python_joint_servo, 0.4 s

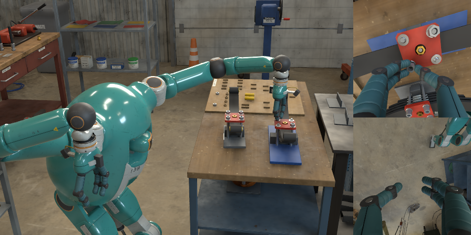R joints 115 136 -63 122 121 -108 -71, 267 -460 233, 0 0 -100, 0 100 0, 40, tips 0 -29 145, 12 28 146, -12 28 146. L joints 99 83 -57 71 -87 101 -80, 565 462 128, 0 0 -100, -5 -100 0, 8, tips 0 13 145, 12 -11 146, -12 -13 146. Torso joints 384. Base. Camera 896 -1214 886, -40 82 -41, 91 42 -4
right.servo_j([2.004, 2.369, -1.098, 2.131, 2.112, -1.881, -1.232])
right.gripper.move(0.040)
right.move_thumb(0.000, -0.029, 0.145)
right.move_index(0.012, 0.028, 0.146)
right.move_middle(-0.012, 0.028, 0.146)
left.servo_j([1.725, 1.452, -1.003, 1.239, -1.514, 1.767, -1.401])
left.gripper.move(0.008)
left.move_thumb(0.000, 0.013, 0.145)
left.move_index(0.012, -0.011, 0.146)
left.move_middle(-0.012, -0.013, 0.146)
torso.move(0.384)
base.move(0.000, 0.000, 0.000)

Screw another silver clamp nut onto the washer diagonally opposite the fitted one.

right.servo_j([2.005, 2.370, -1.096, 2.131, 2.114, -1.883, -1.231])
right.gripper.move(0.041)
right.move_middle(-0.012, 0.027, 0.146)
left.servo_j([1.743, 1.465, -1.034, 1.246, -1.498, 1.761, -2.247])
left.gripper.move(0.000)
left.move_thumb(0.000, 0.000, 0.138)
left.move_index(0.012, -0.002, 0.142)
left.move_middle(-0.012, -0.003, 0.142)
